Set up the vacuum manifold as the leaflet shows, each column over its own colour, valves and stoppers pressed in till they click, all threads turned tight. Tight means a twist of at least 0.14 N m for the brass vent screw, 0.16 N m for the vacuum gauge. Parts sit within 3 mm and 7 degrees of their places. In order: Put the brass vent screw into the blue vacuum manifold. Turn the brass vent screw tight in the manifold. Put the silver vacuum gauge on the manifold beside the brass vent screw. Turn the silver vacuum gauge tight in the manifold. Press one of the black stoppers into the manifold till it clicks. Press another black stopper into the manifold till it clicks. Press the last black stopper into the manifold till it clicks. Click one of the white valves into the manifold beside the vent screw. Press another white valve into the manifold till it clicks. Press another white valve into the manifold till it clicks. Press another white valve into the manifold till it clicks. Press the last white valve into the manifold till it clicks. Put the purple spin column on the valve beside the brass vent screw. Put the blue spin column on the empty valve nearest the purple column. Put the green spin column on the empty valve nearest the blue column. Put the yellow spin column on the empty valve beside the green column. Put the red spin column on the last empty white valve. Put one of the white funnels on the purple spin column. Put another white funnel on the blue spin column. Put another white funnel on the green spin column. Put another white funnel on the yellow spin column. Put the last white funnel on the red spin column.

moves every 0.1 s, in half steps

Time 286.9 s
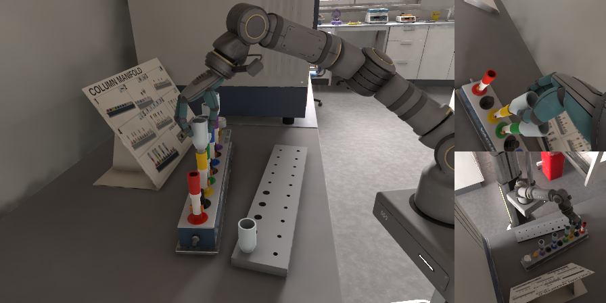C526 R483554394500600500403500476025t513519604i520557605m506556605e576536427

R498516500
R498512502
hold
R500502502
hold
hold
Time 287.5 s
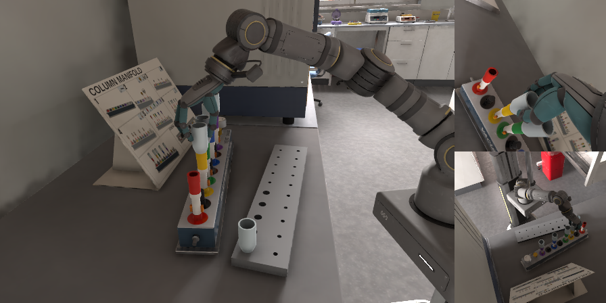C526 R482556394500600500403500476025t513519604i520557605m506556605e577537428

hold
Rt501506499i499497499m500497499
Rt500499500i500499500m500499500
Ri500501500m500501500
R500496500t500499500i500502500m500502500
R500482500t500499500i500503500m500503500
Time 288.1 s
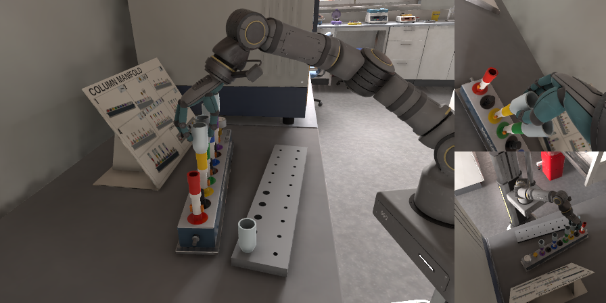C526 R482556394500600500403500476029t513517604i521558605m506557605e577537428

R502464498t500498500i500503500m500503500
R508444489500502500500t500492500i500509500m500510500
R517434476500504500500t500488500i500513500m500514500
R533452450500510500500t500491500
R548486428500514500500
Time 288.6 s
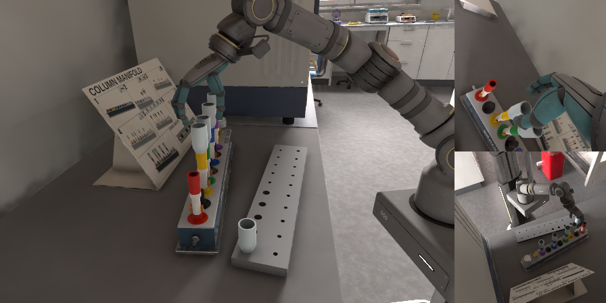C526 R485546391500600500402500479051t512507604i521571605m506571605e577533423

R556528413500516500500
R558558411500516500500e530476516
R558582415500516500500e525482511
R553592418500516500500e518486504
R548602426500514498500
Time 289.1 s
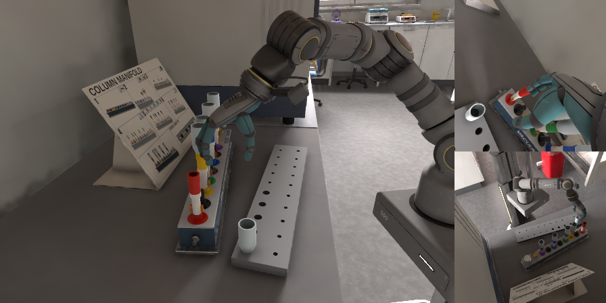C526 R497558372499600500400499491055t512505604i521573605m506573605e583528425

R543606435498512498500
R533604450498508500500
R525594465498506500500
R515572480
R507548491
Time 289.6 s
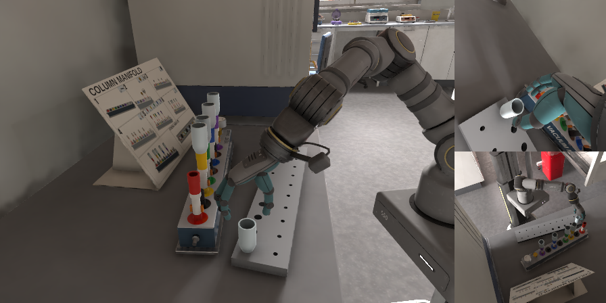C526 R504580361500600500400500498055t512505604i521573605m506573605e583527423

R500524498
R500510502
hold
hold
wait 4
R498498502
